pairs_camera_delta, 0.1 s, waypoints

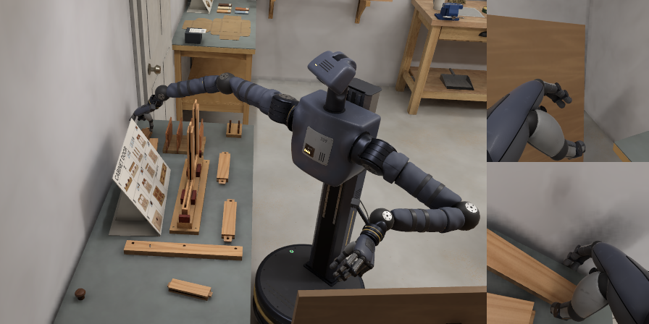R -484 -163 2337, -5 82 57, -98 -14 11, 64, tips 15 7 125, 24 86 126, 6 86 125, -10 40 66, -21 39 60. L 267 310 1388, -74 67 9, -1 -14 99, 65, tips 15 -7 124, 23 -86 125, 6 -86 125, -10 -40 66, -21 -39 59. Base. Camera 1268, 5 -82 -56

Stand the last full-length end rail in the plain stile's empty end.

R: position x=-1 y=+11 z=+7 rotation rx=+0.2 ry=+0.5 rz=-0.2 grip=+1 thumb thumb_x=+0 thumb_y=+0 thumb_z=+0 index index_x=+0 index_y=+0 index_z=+0 middle middle_x=+0 middle_y=+0 middle_z=+0 ring ring_x=+0 ring_y=+1 ring_z=+0 little little_x=+1 little_y=-1 little_z=+0 | L: position x=+0 y=+0 z=+0 grip=+1 thumb thumb_x=+0 thumb_y=+0 thumb_z=+0 index index_x=+0 index_y=-1 index_z=+0 middle middle_x=+0 middle_y=-1 middle_z=+0 little little_x=+0 little_y=+0 little_z=+0 | base forward=+0 left=+0 turn_left=+0.0
